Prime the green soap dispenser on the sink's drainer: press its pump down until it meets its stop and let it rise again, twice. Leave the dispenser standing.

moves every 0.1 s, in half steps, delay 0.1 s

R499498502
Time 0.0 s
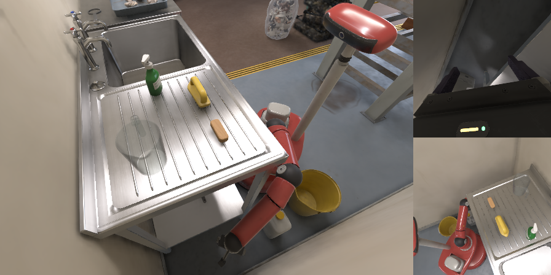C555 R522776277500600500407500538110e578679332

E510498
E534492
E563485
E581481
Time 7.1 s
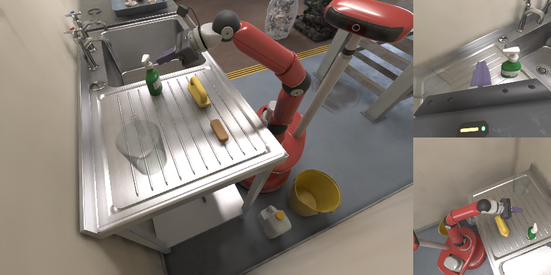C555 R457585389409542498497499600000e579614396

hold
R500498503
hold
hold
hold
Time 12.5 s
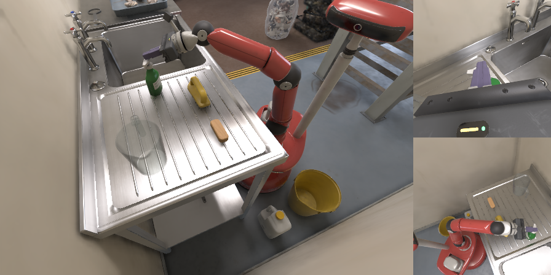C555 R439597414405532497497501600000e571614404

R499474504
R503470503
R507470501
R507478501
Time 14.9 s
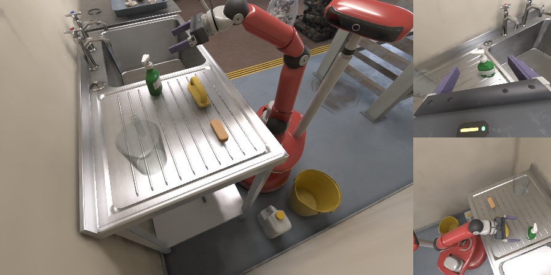C555 R466584416407538497497500600110e590612435

hold
hold
hold
hold
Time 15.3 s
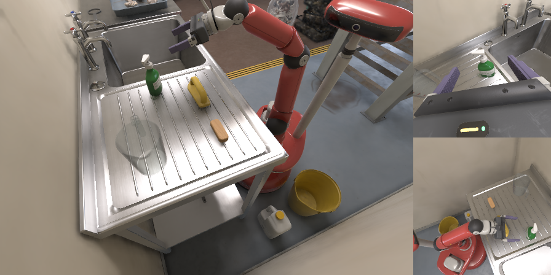C555 R466584415407538497497500600110e590612435

hold
hold
hold
hold
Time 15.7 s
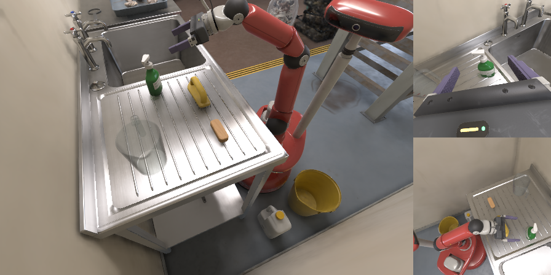C555 R466584415407538497497500600110e590612435

hold
R500500500
hold
hold
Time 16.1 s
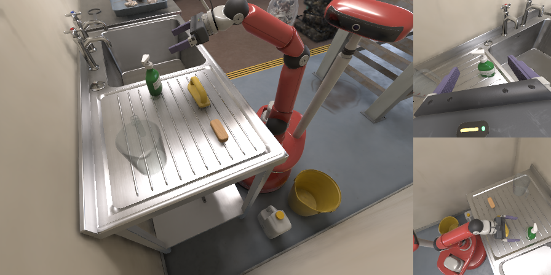C555 R466584415407538497497500600110e590612435

hold
hold
hold
hold
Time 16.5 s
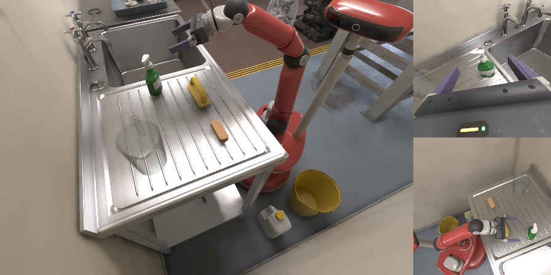C555 R466584416407538497497500600110e590612435

hold
hold
hold
hold
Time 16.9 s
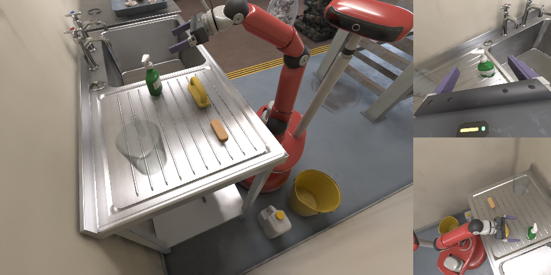C555 R466584416407538497497500600110e590612435

hold
hold
hold
hold
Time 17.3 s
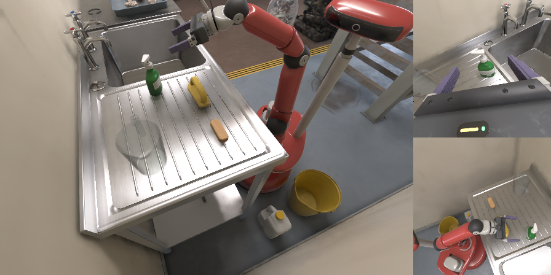C555 R466584416407538497497500600110e590612435

hold
hold
hold
hold
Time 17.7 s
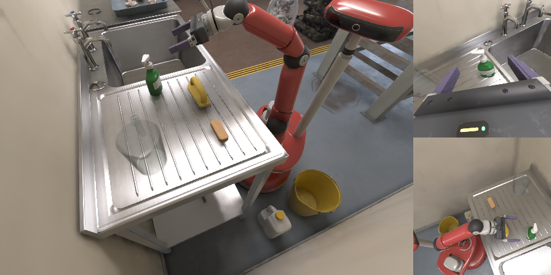C555 R466584416407538497497500600110e590612435

hold
hold
hold
hold
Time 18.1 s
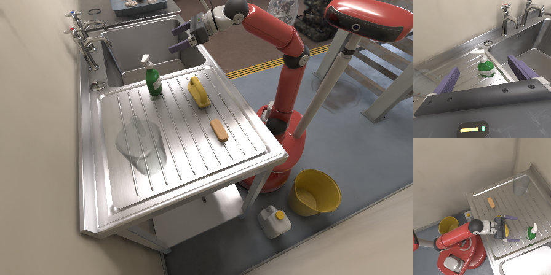C555 R466584416407538497497500600110e590612435

hold
hold
hold
hold
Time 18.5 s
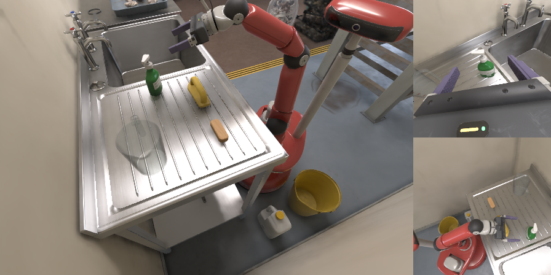C555 R466584416407538497497500600110e590612435

done
